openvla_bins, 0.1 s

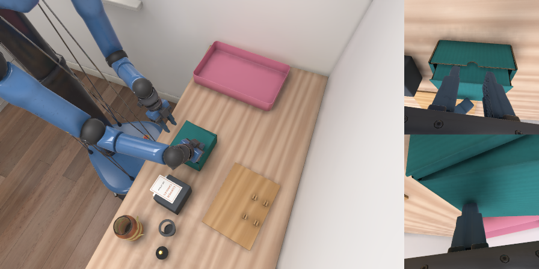R -5 51 1126, 43 -13 89, -76 -58 29, 0. L -142 -37 1144, 39 63 67, 60 -72 33, 35. Base. Camera 1123, -6 -46 -89

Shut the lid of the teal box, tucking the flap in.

127 128 130 128 128 128 0 127 127 128 128 128 128 184 128 128 128
